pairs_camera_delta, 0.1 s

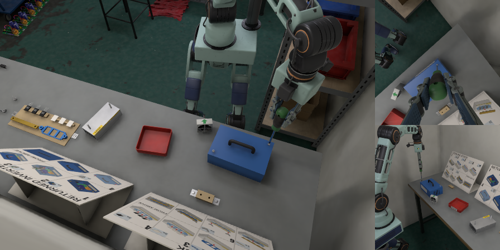R 272 -24 738, 6 53 84, 67 61 -43, 30. Base. Camera 875, -5 -53 -84

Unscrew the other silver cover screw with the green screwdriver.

position x=-1 y=+0 z=+1 rotation rx=+1.5 ry=+15.2 rz=+24.2 grip=-30 | base forward=+0 left=+0 turn_left=+0.0
